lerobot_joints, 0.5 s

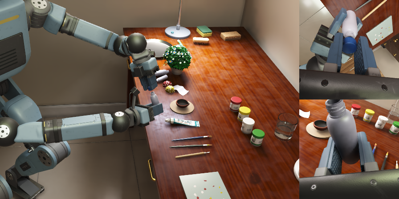R joints 57 -14 -59 47 126 -22 72, 711 299 132, 29 96 -1, 87 -27 41, 27. L joints 58 39 -41 102 -130 102 136, 669 301 217, 42 1 -91, 90 12 42, 21. Torso joints 179. Camera 1367 -726 1014, -46 68 -57, 80 59 6
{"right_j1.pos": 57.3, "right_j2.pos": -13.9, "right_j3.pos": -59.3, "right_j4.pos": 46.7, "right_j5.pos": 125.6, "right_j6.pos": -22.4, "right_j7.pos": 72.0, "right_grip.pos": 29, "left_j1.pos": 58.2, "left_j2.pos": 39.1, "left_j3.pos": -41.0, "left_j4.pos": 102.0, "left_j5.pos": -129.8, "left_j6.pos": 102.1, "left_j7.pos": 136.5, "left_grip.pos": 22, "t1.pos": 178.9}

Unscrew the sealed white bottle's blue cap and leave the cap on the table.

{"right_j1.pos": 60.1, "right_j2.pos": -12.8, "right_j3.pos": -64.6, "right_j4.pos": 46.4, "right_j5.pos": 126.8, "right_j6.pos": -21.8, "right_j7.pos": 85.7, "right_grip.pos": 22, "left_j1.pos": 55.1, "left_j2.pos": 47.8, "left_j3.pos": -42.4, "left_j4.pos": 99.3, "left_j5.pos": -118.1, "left_j6.pos": 102.6, "left_j7.pos": 109.6, "left_grip.pos": 14, "t1.pos": 178.9}
